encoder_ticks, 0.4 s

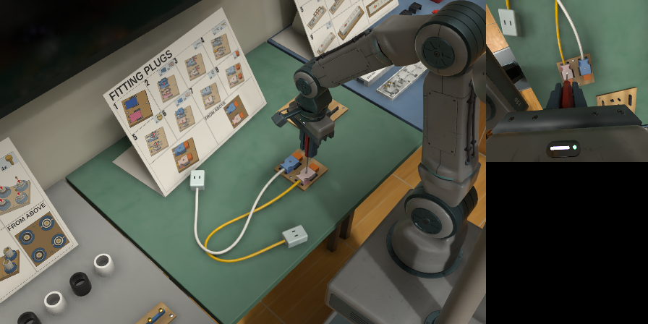R joints -1 5 -2 133 0 42 -78, 395 -10 878, 0 0 -100, 97 -24 0, 20. Torso joints 412. Base. Camera -127 784 1932, 44 -48 -76, -75 -66 -2
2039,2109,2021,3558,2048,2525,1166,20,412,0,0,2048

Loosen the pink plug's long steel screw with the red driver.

2038,2102,2019,3554,2049,2537,1196,15,412,0,0,2048
